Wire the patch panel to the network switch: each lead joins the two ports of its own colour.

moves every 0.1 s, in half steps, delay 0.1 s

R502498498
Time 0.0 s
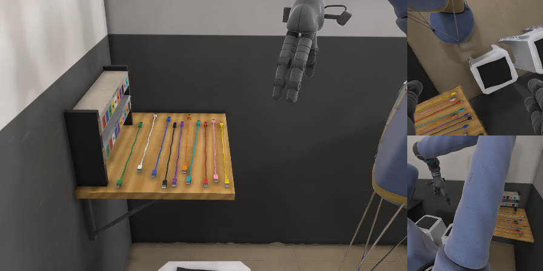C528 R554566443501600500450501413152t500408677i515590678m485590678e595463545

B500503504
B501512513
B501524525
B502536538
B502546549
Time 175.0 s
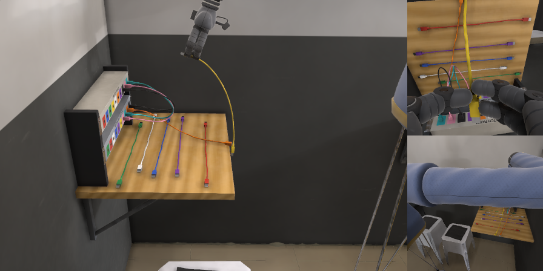C528 R483591561469595492489488401003t500484659i515504660m485516661e608505596

R377562485511494489500e338506463
R384564488510494487500e339502453
R392566489510496487500
R404576490512496484500
R418584490512496484500
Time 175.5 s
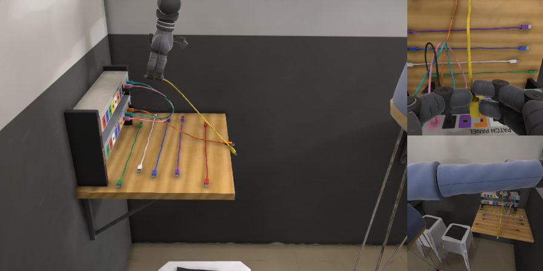C528 R452610559482598498492497400003t500484659i515504660m485516661e567508583

R430592490510496485500
R445594493510496487500
R457588491509494491500
R471578491505496493500e430538442
R485564494504496498500e455532459
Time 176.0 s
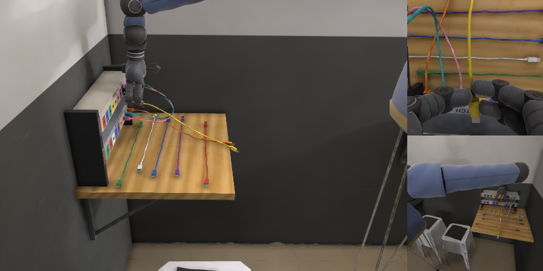C528 R436635557495600505497505400003t500484659i515504660m485516661e542518566

R493548495
R501542496502498502500
R500534496
R500524496500498502500
R501514496
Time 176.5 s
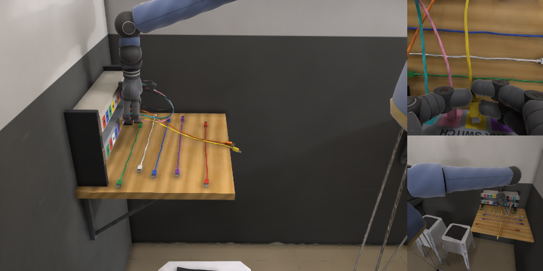C528 R434648557496600506499506400003t500484659i515504660m485516661e538523562

R502502498
hold
hold
hold
hold
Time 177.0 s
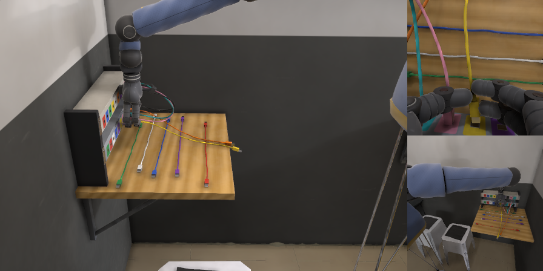C528 R433650557495600506499506400003t500484659i515504660m485516661e539523562

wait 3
R501494496502500502500
R500494496505500505500
R496496497
R494498499502502502500
R496498499
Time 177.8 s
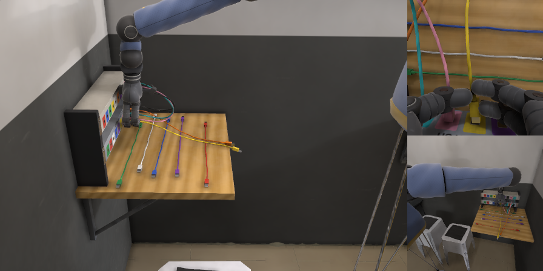C528 R432650557493599508498508400003t500484659i515504660m485516661e539524562

R498498500500504500500
R500496496500510500500
R499496490500516500500
R497496488502516500500
R495496491502512500500
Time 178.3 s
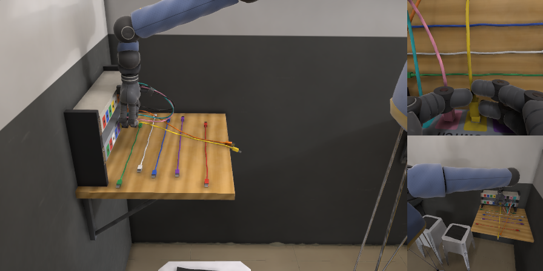C528 R431650556494599509488508401003t500484660i515504660m485515661e537525561

hold
hold
R498496496
hold
hold
hold
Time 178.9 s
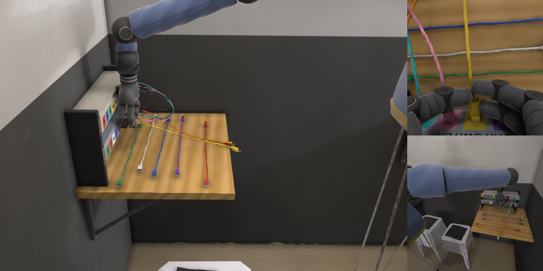C528 R431650555495599509486509401003t500484660i515504660m485515661e536525560

hold
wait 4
R496494497500494500500t500510494i500493497m500491496
R490496497500488502500t500516490i500489493m500486493
R485496496500486504500t500520487i500486491m500483491
R481496496500488504500t500520486i500486490
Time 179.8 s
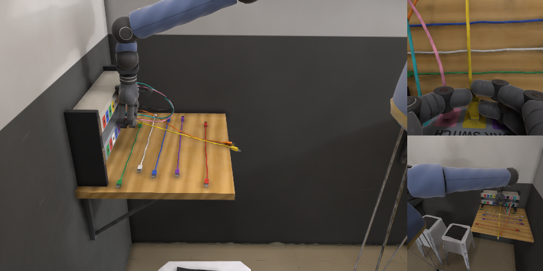C528 R430650556493599509492509401002t500484660i515503660m485515661e536525560

R475496495501492508500i500486491m500483491
R469498494501496510500i500486491
R471496491501502506500t500520486
R477492491500508502500
R482492488498512498500
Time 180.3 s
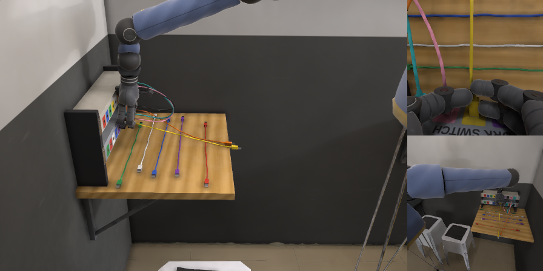C528 R428651556489599510491510401002t500485659i515503660m485515661e537526560

R491490489498512496500
R497490492499502494500
R503490496499490494500
R505490495499490494500
R505490495499494494500t500521485i500485490m500482490
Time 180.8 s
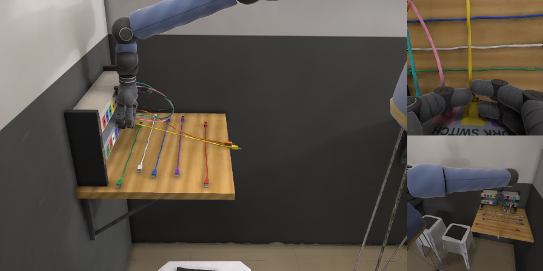C528 R429650555493599510491509401001t500485660i515503660m485514661e536525560

R505490493e486496486
hold
hold
Rt500520486m500484491
hold
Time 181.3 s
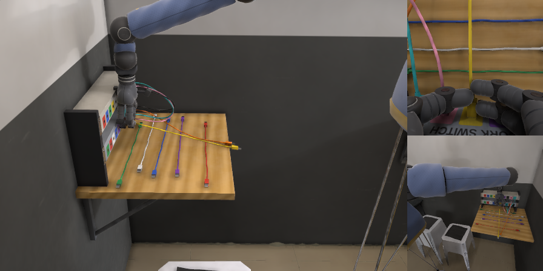C528 R429650555494599509492509401000t500486659i515503660m485512660e535524559

hold
R502494500
R500494500i500485490
Rt500513490i500493493m500490493
Rt500501496i500507498m500501498
R500494500t500491500i500517499m500509499
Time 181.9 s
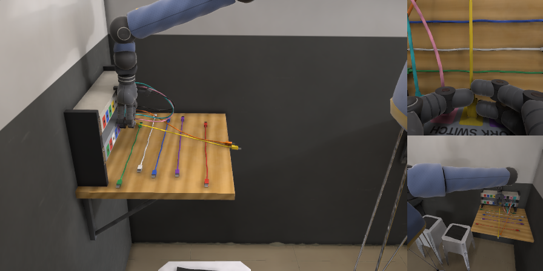C528 R429650555495599509493509401000t500487659i515506660m485513660e535524559

R500494498t500489501i500518500m500510500
Rt500489502i500514501m500509500
Rt500495500i500506501m500504501
Rt500499499i500501500
Rt500501499m500499500
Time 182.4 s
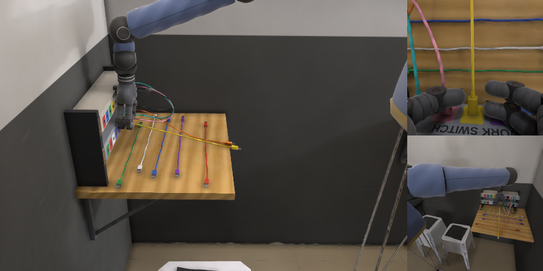C528 R429650555495599509492509401024t500475659i515522660m485523660e535524558

Rm500499500
hold
hold
hold
R510476497500498500500
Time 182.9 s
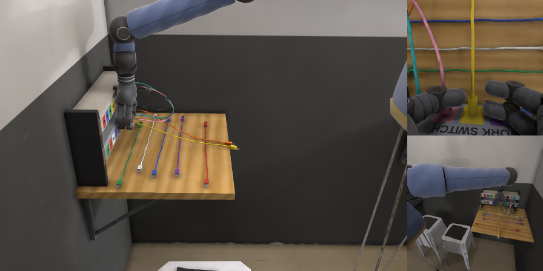C528 R429650555495599509492509401023t500476658i515522660m485522660e535524558

R523454493498494500500
R547440486494480497500
R569442471489460491500
R582462448489438489500
R586490427493422489500e527484523
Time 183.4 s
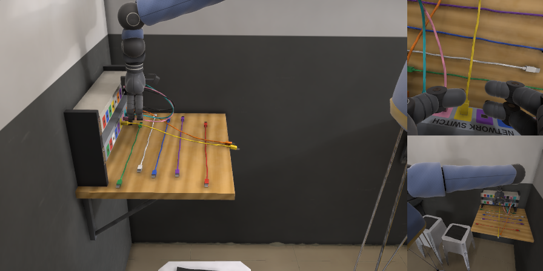C528 R442638549497600503521503402023t500476658i515522660m485522660e546517569

R584516411497412490500e516492512
R577526404497410494500e515500510
R577536404500410498500e515508510
R578542412500410502500e515512510
R579552424499412504500e522514513
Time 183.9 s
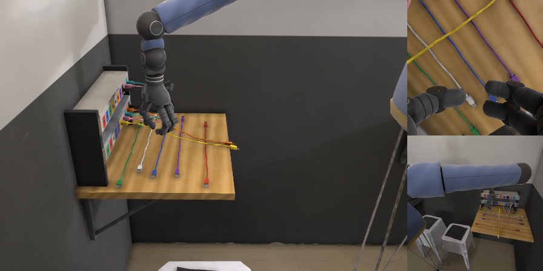C528 R461645528499600501581502441023t500476658i515522660m485522660e550515572

R577564436499416508500
R563572454499434510500
R543570473497454508500
R525562487497476504500
R509548495498490502500
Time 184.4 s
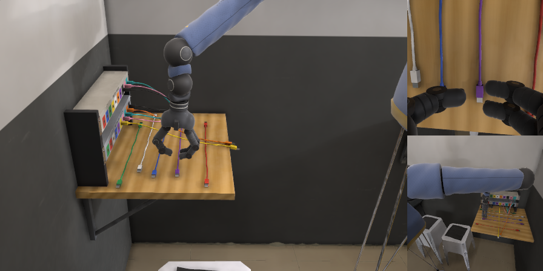C528 R477664515492600498600508499023t500476658i515522660m485522660e556522576

R503526496
hold
hold
R502494500
hold
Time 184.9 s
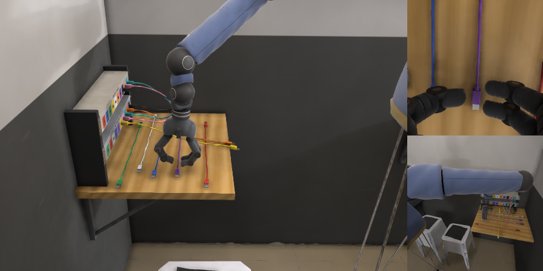C528 R477668515491600497600509500023t500476658i515522660m485522660e556524575

hold
R500498498
hold
hold
hold
R502506498500498500500
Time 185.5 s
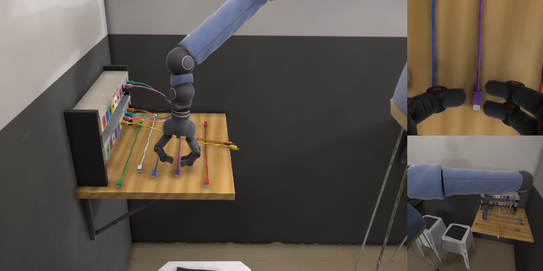C528 R477668515491600497600509500023t500476658i515522660m485522660e556524575

R502518498
R502524498500498500500
R500524498500498500500
R501522496e489508491
R501520496
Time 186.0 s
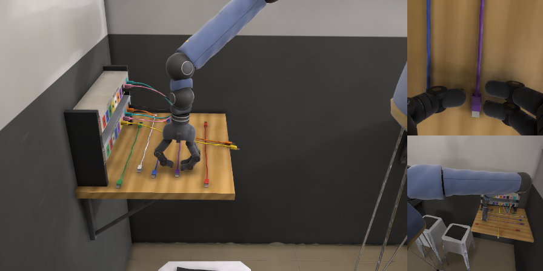C528 R477674515492600497600508502023t500476658i515522660m485522660e554527574

R502510498
hold
hold
Rt500504500i500497501m500496500
Rt500505500i500496501m500495500
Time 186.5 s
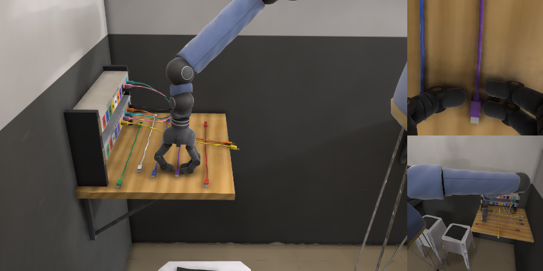C528 R477676515492600497600508502021t500477658i515521659m485521660e554527573

hold
Rt500503500i500496500m500495500
Rt500503500i500496500m500495500
Rt500503500i500496500m500495500
Rt500499500i500496501m500501500
